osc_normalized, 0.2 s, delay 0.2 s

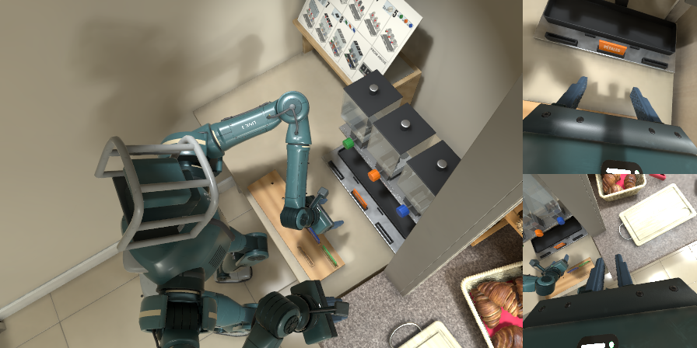R 420 -216 443, 56 14 -82, 25 -97 1, 20. L 443 123 105, 55 33 -77, 51 -86 0, 78. Base. Camera 358 -338 1392, -9 42 -90, 99 0 -11

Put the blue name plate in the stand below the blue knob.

[0.000, 0.000, 0.000, 0.000, 0.000, 0.000, 0.63, -0.158, -0.111, -0.060, 0.009, -0.016, -0.003, -0.42, 0.000, 0.000, 0.000]
